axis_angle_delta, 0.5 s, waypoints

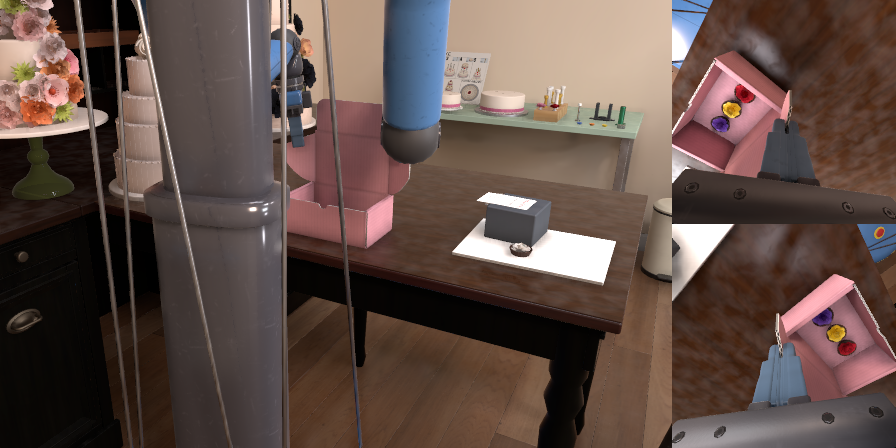R 498 -146 987, 10 10 -99, -72 70 0, 2. L 563 111 987, 3 -13 -99, 96 28 0, 2. Base. Camera -796 -325 1313, 91 23 -35, 25 -97 1

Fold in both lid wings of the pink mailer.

right position: -0.8 1.4 0.0; rotation: 0.00 0.01 -1.00 22.4; gripper: 0.4
left position: -1.5 -0.8 0.0; rotation: 0.00 0.00 1.00 22.5; gripper: 0.4
base: 0.0 0.0 0.0
